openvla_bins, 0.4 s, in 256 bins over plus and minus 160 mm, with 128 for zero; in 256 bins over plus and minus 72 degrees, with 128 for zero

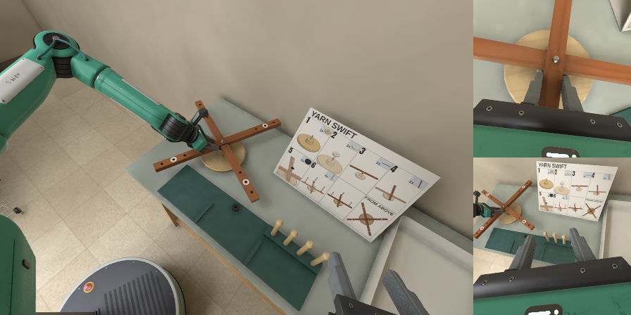R 151 139 259, 21 -22 95, 95 27 -15, 56. L -92 -53 879, 54 23 81, 45 73 -51, 30. Base. Camera 779, 4 -58 -82

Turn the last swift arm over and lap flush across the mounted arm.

128 128 128 128 128 128 129 128 130 131 128 128 128 110 128 128 128
